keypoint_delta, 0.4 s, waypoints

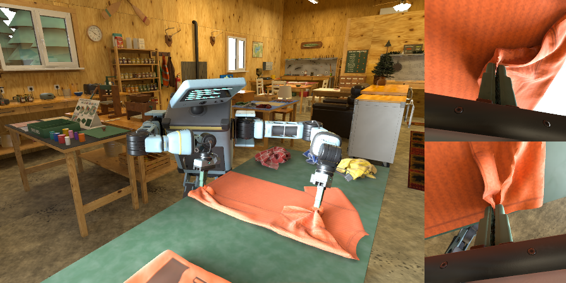R -54 535 1080, -12 98 -17, -59 -21 -78, 3. L 406 527 868, -27 90 -34, -55 -43 -72, 3. Base. Camera 1374, 0 29 96, 100 2 0

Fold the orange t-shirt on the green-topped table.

R512512518478493471485490479 L524526522473466465474480467 B500500500
